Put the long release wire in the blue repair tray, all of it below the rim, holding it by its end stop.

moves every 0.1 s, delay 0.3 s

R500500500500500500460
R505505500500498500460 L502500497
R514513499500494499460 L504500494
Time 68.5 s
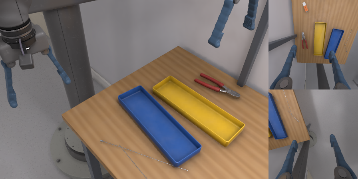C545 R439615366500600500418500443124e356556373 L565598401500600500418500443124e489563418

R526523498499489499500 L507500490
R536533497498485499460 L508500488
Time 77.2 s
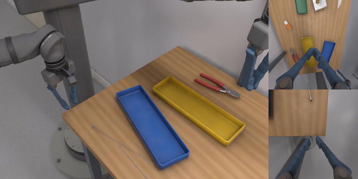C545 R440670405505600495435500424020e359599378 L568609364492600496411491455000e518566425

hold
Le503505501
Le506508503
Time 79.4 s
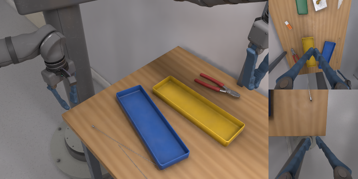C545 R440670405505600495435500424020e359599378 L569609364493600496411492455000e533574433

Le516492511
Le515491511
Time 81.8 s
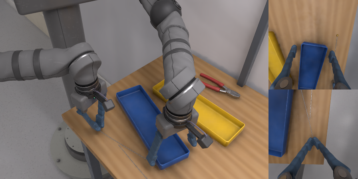C545 R469665376505600496438500421000e382595377 L525664351500600500410500456124e523600435

hold
L500500500500500500470
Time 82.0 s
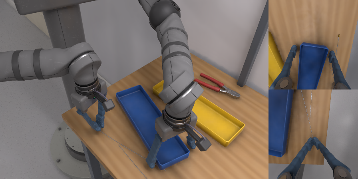C545 R469665376505600496438500421000e382595377 L525666351500600500410500456124e523601435

hold
hold
hold
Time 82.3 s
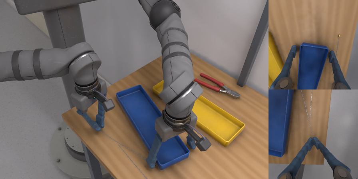C545 R469665376505600496438500421000e382595377 L525666351500600500410500456124e523601435

hold
hold
hold
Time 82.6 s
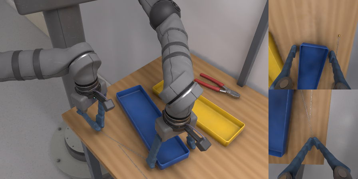C545 R469665376505600496438500421000e382595377 L525666351500600500410500456122e523601435

hold
L500498500500500500493
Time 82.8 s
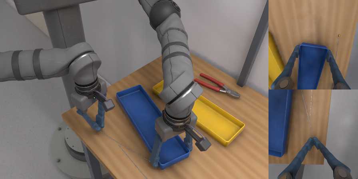C545 R469665376505600496438500422000e382595377 L525666351500600500410500456101e523601435

L500494500
L505491501500498500500
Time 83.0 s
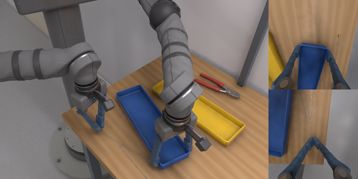C545 R469665376505600496438500422000e382595377 L525666351500600500410500456101e523601435

L513491504501495500500
L521494506501491501500
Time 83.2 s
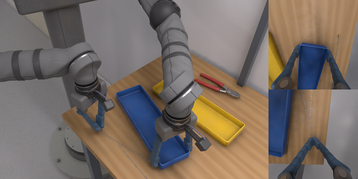C545 R469665376505600496438500422000e382595377 L525666351500600499410500456101e523601435

L526499508501489501500
L524503507501490501500
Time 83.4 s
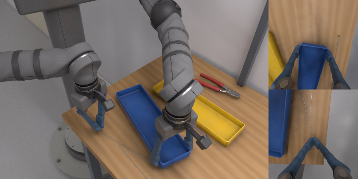C545 R469665376505600496438500421000e382595377 L525665351501600499411500455101e523601436

L517507505
L508509503501497500520
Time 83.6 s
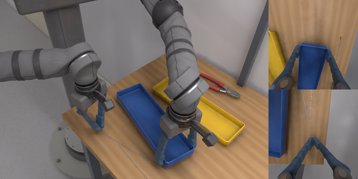C545 R469665376505600496438500421000e382595377 L529664352500600499413500451101e525600436

hold
hold
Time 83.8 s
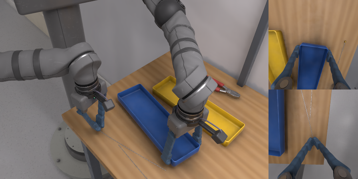C545 R469665376505600496438500421000e382595377 L533664354500600500416500446101e527600437

hold
hold
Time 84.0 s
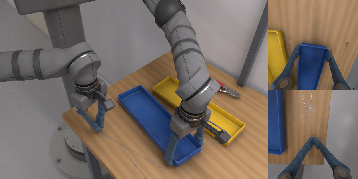C545 R469665376505600496438500422000e382595377 L534666354500600500417500444101e527600437

hold
hold
